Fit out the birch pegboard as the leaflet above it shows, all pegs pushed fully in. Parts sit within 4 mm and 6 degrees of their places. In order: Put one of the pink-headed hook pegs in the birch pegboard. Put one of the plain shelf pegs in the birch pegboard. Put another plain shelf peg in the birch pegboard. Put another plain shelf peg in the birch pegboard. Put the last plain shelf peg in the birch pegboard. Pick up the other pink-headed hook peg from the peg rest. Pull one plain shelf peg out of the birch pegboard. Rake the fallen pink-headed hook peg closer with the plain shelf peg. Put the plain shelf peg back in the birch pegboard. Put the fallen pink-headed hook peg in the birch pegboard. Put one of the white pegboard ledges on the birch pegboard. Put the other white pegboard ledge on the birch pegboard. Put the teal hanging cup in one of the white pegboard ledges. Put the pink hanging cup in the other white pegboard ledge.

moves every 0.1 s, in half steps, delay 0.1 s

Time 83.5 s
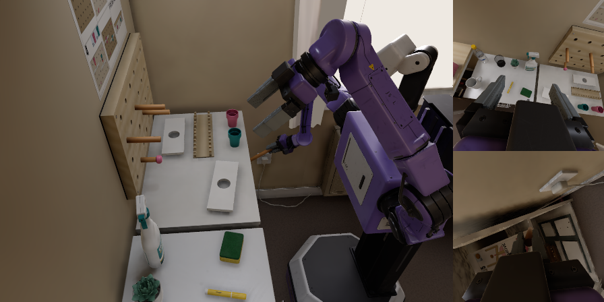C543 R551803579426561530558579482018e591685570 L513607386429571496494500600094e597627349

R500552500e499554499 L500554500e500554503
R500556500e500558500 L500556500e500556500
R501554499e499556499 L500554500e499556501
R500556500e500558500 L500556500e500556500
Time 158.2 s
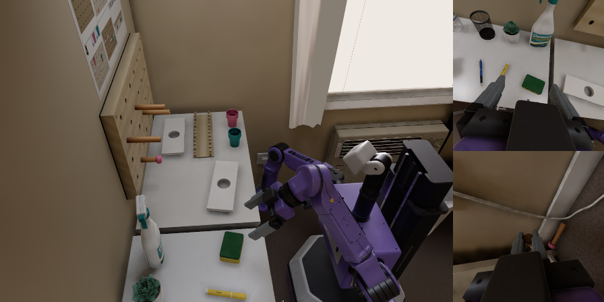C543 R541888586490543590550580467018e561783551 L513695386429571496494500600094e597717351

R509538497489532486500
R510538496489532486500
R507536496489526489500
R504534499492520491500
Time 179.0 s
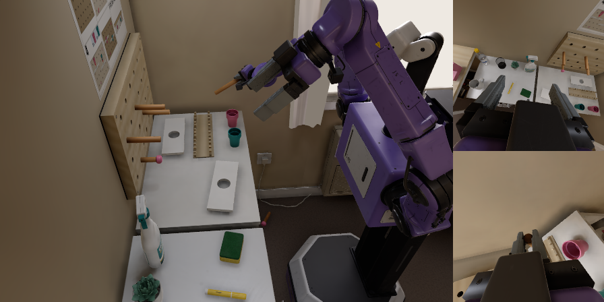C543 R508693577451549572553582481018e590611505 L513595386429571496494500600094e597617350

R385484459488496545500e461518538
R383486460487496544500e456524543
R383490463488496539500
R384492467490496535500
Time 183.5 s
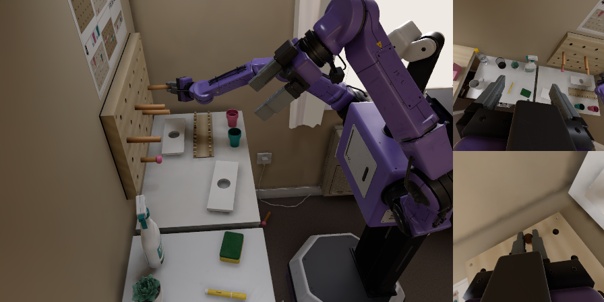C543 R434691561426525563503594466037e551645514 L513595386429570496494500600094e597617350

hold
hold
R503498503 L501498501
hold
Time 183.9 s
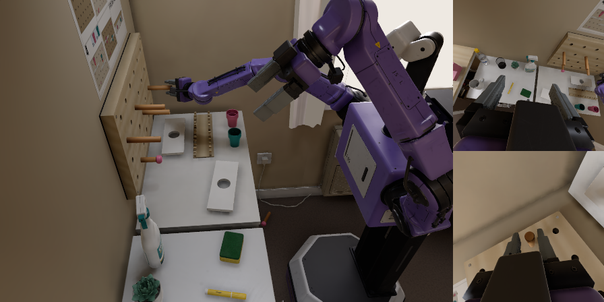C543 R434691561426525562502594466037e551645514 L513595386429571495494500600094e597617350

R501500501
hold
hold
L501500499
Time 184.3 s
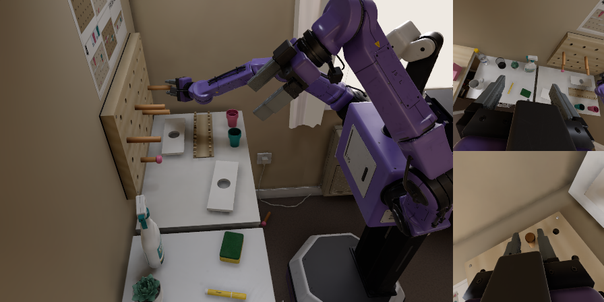C543 R434691561426525562502594466037e551644514 L513595386429571495494500600094e597616350

R497500497
R507500496
R526498495
R552498499500500497500
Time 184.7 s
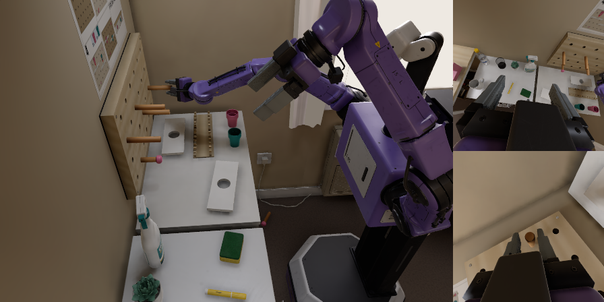C543 R435691560426525562502594466037e552643514 L513596386429571496494500600094e597616350

R578500505499504490500
R599506518495508480500e551432501
R614514531492514469500e558432505
R624520541489518460500
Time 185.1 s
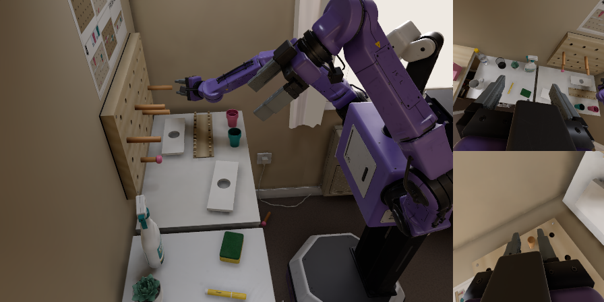C543 R449692562430532564509593464037e559632514 L513595386429571496494500600094e597617350

R628522545488522456500
R631524548486522455500
R635530547488520453500
R637536545489516452500
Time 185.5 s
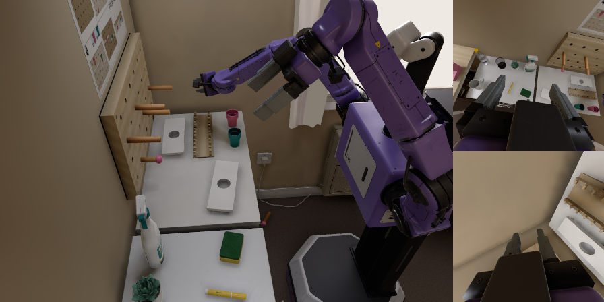C543 R468695569446549568524587457037e567626517 L513595386429571496494500600094e597617350

R638546541491514450500
R638554538492510452500
R637564534493506453500e541484525
R635570533495502455500e534488520
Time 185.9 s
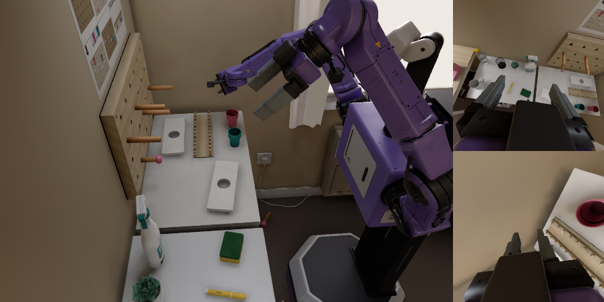C543 R493704576468566568545574450037e579620524 L513595386429571496494500600094e597617350

R633576530495498455500e527492519
R627580527496494456500e520498520
R626586526495492458500e512502521
R620592525492492457500
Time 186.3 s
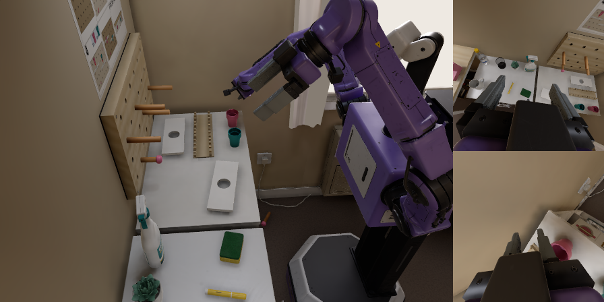C543 R514716580483573566563560450037e583619527 L513595386429571496494500600094e597617350

R611598525489492457500
R603608520485488459500
R593614512479482464500
R591618501475478469500
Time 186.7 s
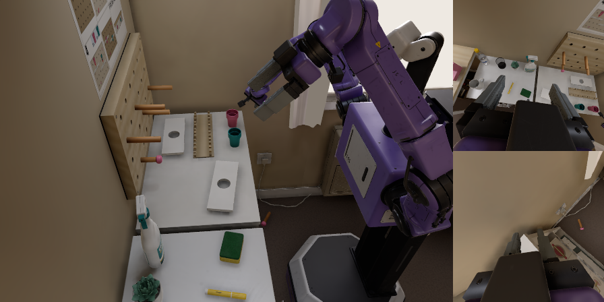C543 R532734584497581559578539451037e582622533 L513595386429571496494500600094e597617350

R591618493473474473500
R591618487472472474500
R592616483471470476500
R588618478469472477500
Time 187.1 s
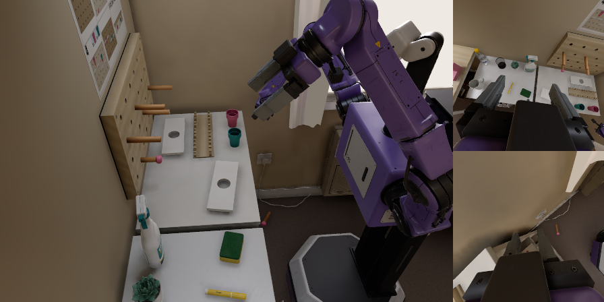C543 R547753582501589545589519459037e582629543 L513595386429571496494500600094e597616350

R581620474472476480500
R565626470475482483500
R547630462479488487500
R526632455483496491500
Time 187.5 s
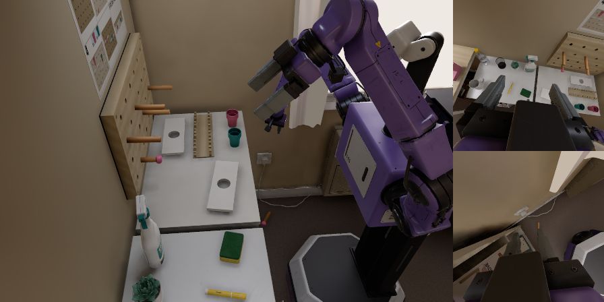C543 R558771578506594533595505468037e580638550 L513595386429571496494500600094e597616350

R506632449487506496500
R491630445490512498500e477624539
R479630445493516501500e471630525
R475622446494518503500
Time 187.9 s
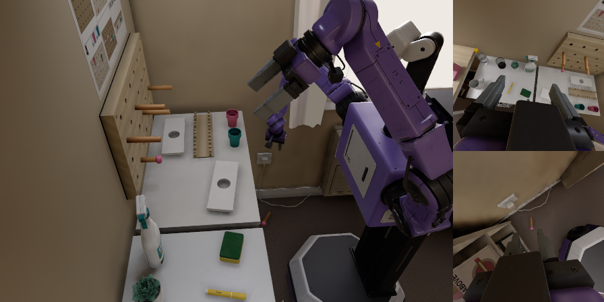C543 R559793570510596526594499465037e576657559 L513595386429571496494500600094e597617350

R474612450497518503500
R476592456497514503500
R482572464497510503500
R488546473497506503500
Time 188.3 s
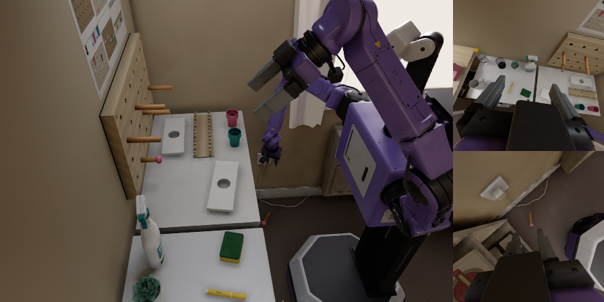C543 R555812562512596524590499457037e570676559 L513595386429571495494500600094e597616350

R493524484
hold
hold
hold
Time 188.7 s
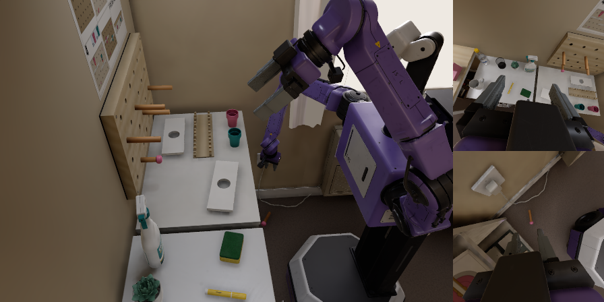C543 R554816560512597522589500455037e567682557 L513595386429571496494500600094e597616350

R500500500
R500504500 L501504499
R500510500e501510501 L501508499e500510500
R500516500e501518501 L501516499e499520501
R500524500e503526503 L500526500e499528504
R500534500e501534501 L499534501e500536503
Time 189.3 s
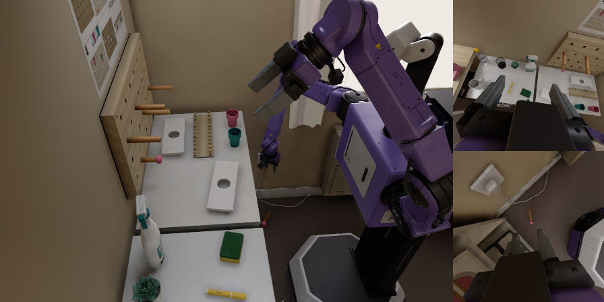C543 R554818560511597522589500455037e567684557 L513597386429570496494500600094e597619350

R500542500e500542500 L499542501e500542500
R500550500e499550499 L500550500e500548497
R500558500e497556497 L500558500e501554493
R500562500e497562497 L500562497e503556492
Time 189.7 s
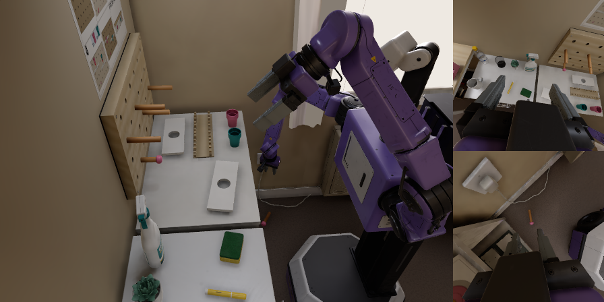C543 R554825560511597522589500455037e567692557 L513604386429570496494500600094e597626350

R500560500e497560497 L500562500e503556494
R500558500e499558499 L500558500e501556496
R500554500e500554500 L500554500e500554500
R500554500e501554501 L501552499e500554500
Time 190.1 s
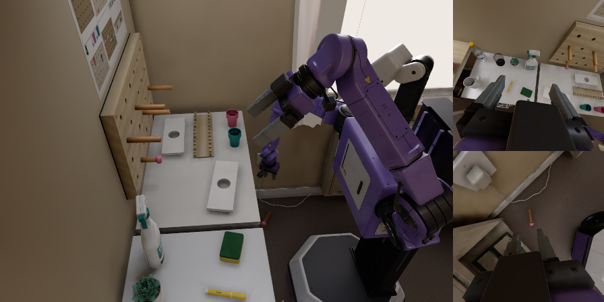C543 R554835560512597522589500455037e566702556 L513615386429570496494500600094e597636349

R500552500e501552501 L500554500e500554500
R500554500e500554500 L500554500e500554500
R500552500e500552500 L500552500e499554501
R500554500e500554500 L500554500e500554500
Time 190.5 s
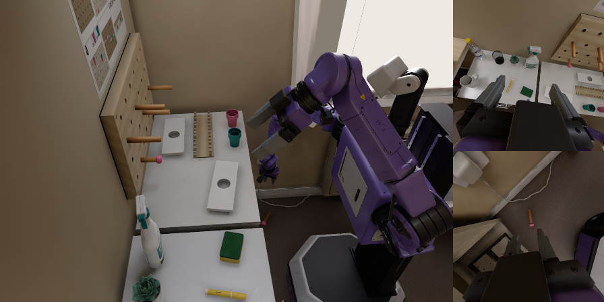C543 R554844560511597522589500455037e567711556 L513623386429570496494500600094e597645349

R500552500e500552500 L500552500e500554503
R500554500e500554500 L500554500e500554500
R500552500e500554500 L501554499e500554500
R500556500e500556500 L500556500e501554499
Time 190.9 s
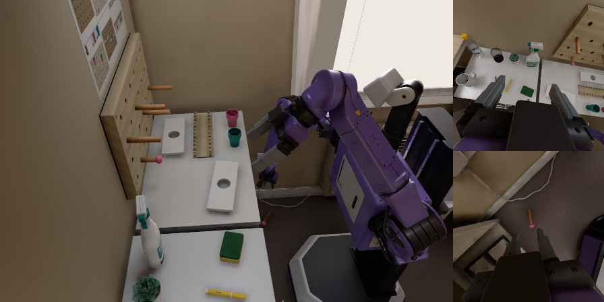C543 R554852560511597522589500455037e567717556 L513631386429571496494500600094e597651349

R500554500e500554500 L500556500e501554499
R500554500e500554500 L500554500e500554500
R500552500e500552500 L500552500e500554500
R500552500e500552500 L501552499e499554501
